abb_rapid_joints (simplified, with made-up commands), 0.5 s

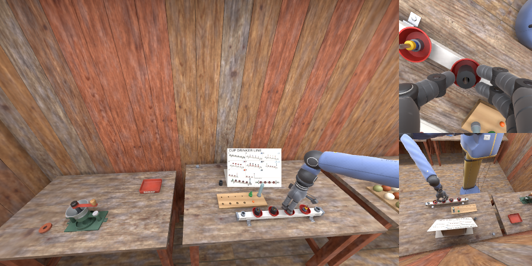R joints 83 89 -107 110 -68 -9 3, 480 -672 101, -2 -1 -100, -29 96 0, 33, tips 0 -28 176, 15 27 178, -15 27 178. Torso joints 895. Base. Camera 142 -32 887, 85 -20 -49, -23 -97 -1
MoveAbsJ [82.9,88.6,-107.2,110.1,-68.3,-8.6,3.3], v10, fine, tool0;
g_MoveTo 32.6;
Set_thumb [0.0,-28.1,176.4];
Set_index [15.2,26.6,177.8];
Set_middle [-15.2,27.3,177.9];
Set_torso [895.4];
Set_base [0.0,0.0,0.0];

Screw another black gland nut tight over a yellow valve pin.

MoveAbsJ [79.9,89.0,-104.4,110.9,-67.6,-10.0,-52.3], v30, fine, tool0;
g_MoveTo 32.7;
Set_thumb [0.0,-28.8,176.4];
Set_index [15.2,26.3,177.6];
Set_middle [-15.2,27.8,177.8];
